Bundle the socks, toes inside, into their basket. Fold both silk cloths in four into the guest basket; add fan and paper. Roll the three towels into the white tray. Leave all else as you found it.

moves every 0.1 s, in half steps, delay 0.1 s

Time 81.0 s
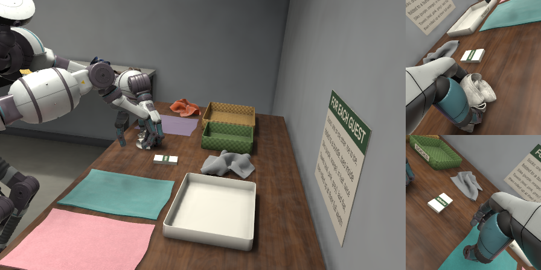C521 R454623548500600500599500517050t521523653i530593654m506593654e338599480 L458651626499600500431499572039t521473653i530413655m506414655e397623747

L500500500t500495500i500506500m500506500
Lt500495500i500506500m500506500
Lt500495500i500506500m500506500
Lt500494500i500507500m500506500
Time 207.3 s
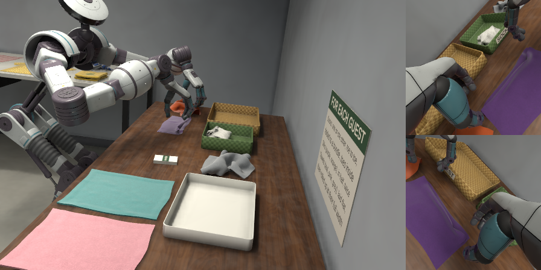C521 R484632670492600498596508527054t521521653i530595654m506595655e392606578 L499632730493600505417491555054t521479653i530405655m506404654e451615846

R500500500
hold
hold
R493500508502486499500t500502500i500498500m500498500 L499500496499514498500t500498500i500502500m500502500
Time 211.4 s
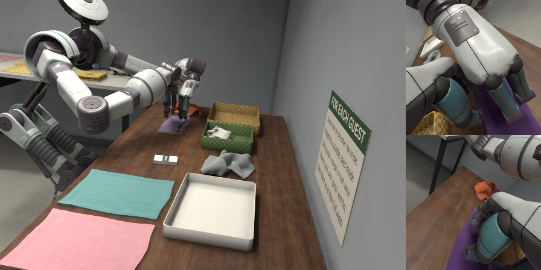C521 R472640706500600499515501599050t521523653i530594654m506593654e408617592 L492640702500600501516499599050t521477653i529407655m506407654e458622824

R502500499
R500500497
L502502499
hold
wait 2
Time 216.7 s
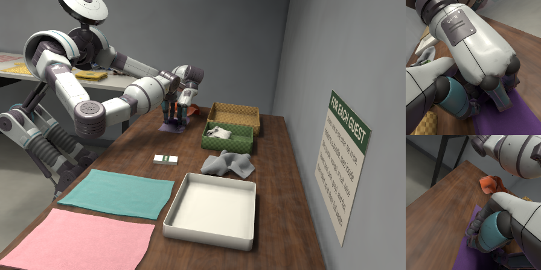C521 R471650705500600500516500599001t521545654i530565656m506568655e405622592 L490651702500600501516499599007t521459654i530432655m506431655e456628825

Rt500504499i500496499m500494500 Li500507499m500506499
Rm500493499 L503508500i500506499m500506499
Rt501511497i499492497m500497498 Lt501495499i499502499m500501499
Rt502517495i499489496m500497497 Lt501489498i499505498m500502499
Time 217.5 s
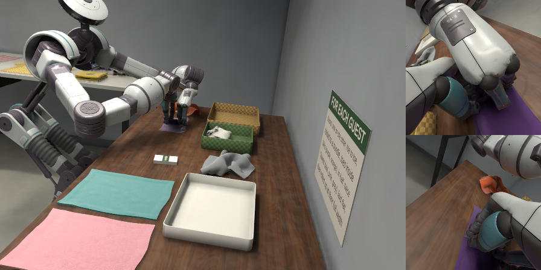C521 R471650705500600499516501599000t519545654i530561654m506565654e405622592 L490651702500600501516499599000t521457653i529436655m506437654e456628825

hold
Lt502484495i500511496
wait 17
R500504500 L503504500
R500500500 L503500500
R500496500 L503496500
R500494500 L501492502
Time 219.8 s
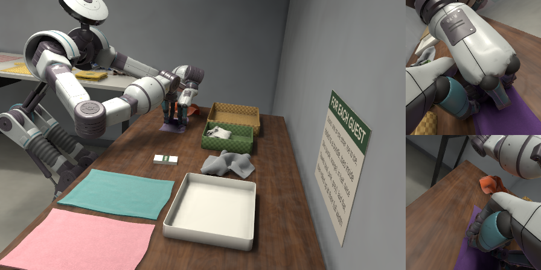C521 R472650705500600499515501599000t519545654i530561654m506565654e406622592 L491651702500600501516499599000t521457653i530436655m506438654e456628825

R500492500 L500490500
R500490500 L500488500
R500484500 L500484500
R500476500 L500478500
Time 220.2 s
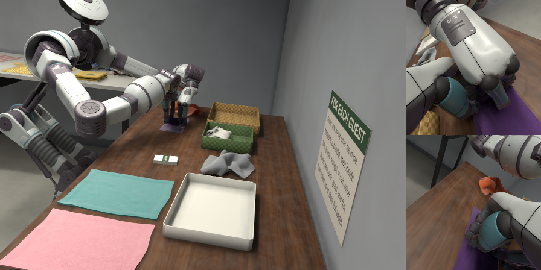C521 R472648705500600499515501599000t519545654i530561654m506565654e406621592 L491649702500600501516499599000t521456653i530436655m506438654e456627825

R500472500e506482498 L500474500e508482501
R500472500 L500472500
R499474498 L500472500
R500476500 L500476500
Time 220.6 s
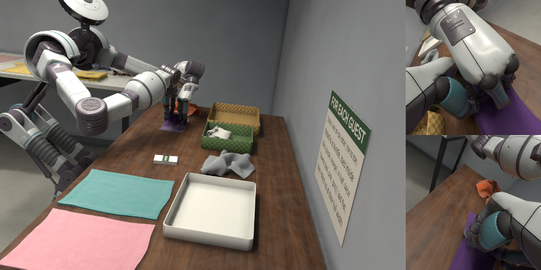C521 R471642705500600499515501599000t518545654i530561654m506565654e407618592 L490643702500600501516499599000t521456653i530436655m506438654e458624824

R500484500 L502484499
hold
hold
hold
R500490500 L500488500
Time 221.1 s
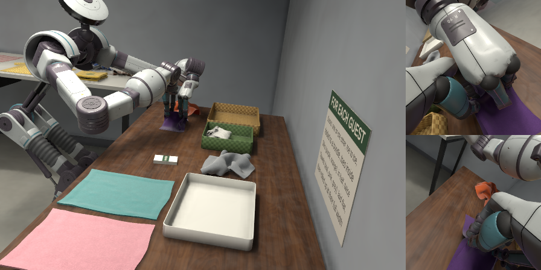C521 R471640705500600499515501599000t518545654i530561654m506565654e408617592 L491641702500600501516499599000t521456653i530436655m506438654e458623824

R500478500 L500476500
R500470500 L500470500
R500470500 L500472500
R500470500 L501472502
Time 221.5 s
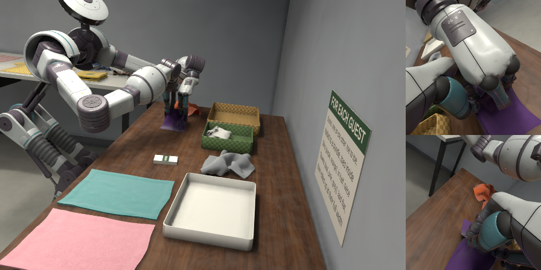C521 R471636705500600499515501599000t518545654i530561654m506565654e409615592 L491636702500600501516499599000t521456653i530436655m506438654e459621824

R500470500 L501470502
R500472500 L500470500
R500472500 L500470500
R500472500 L500472500
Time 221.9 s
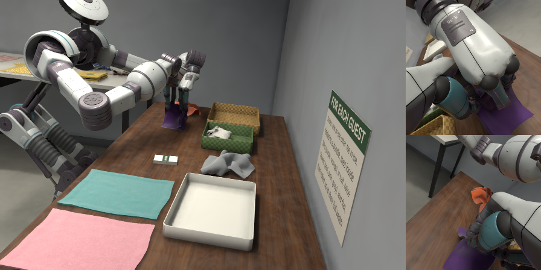C521 R472629705500600499515501599000t518545654i530561654m506565654e411612593 L491629702500600501516499599000t521456653i530436655m506438654e461618823

R500470500e507480500 L500472500
R503470500 L503470500
R504468499 L504468499
R507468500 L506468498
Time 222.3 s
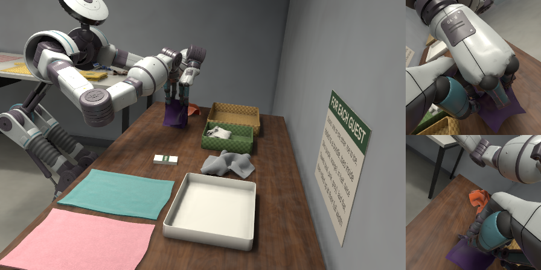C521 R472623705500600499515501599000t518545654i530561654m506565654e412609593 L491623702500600501516499599000t521456653i530436655m506438654e462615821

R506468498 L506468498e508476497
R506468498 L507466500
R507468500 L509468498
R516472501 L516472498
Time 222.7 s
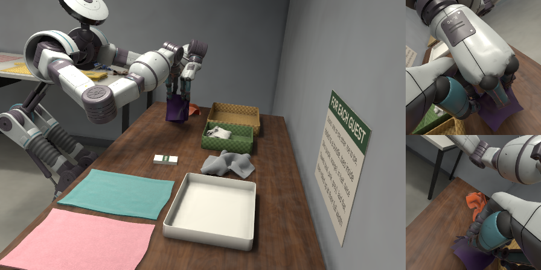C521 R473616705500600499515501599000t518545654i530561654m506565654e415606594 L492617702500600501516499599000t521456653i530436655m506438654e463610820

R526476498 L525474496
R530476497 L530476497
R532476496 L530478497
R530476497 L530478497
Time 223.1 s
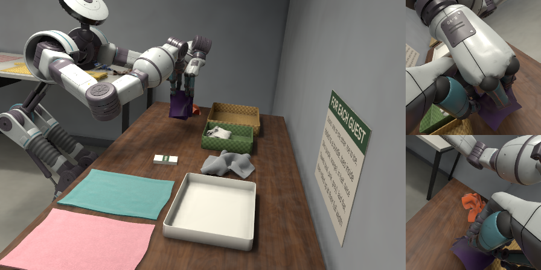C521 R479611704500600500515500599000t518545654i530561654m506565654e418603597 L498612701500600501516499599000t521456653i530436655m506438654e465607817

R529478495 L530476497
R529478495 L530478497
R530478497e516478511 L532478496
R536484498 L536484495
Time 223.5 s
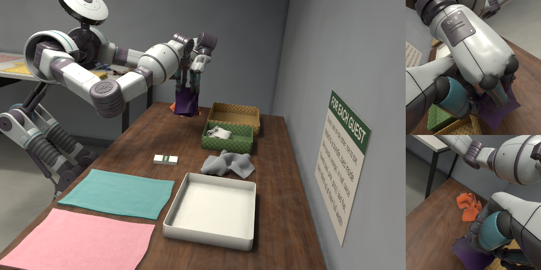C521 R485607703500600500515500599000t518545654i530561654m506565654e421600599 L504607700500600501516499599000t521456653i530436655m506438654e467603813

R540492497 L540492497
R543498497 L543498497
R545498496 L545498496e505484484
R544496494 L544496494
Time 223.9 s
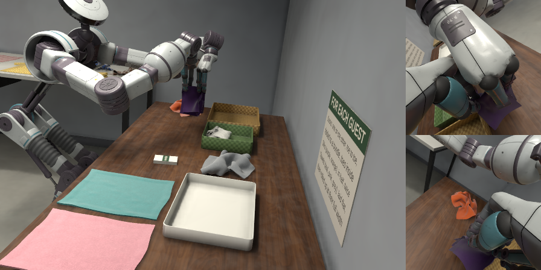C521 R494605703500600500515500599000t518545654i530561654m506565654e425599603 L513606700500600501516499599000t521456653i530436655m506438654e468601809

R542496496 L544496494
R542498496 L543498497
R545498496 L545496496
R545496496 L545496496
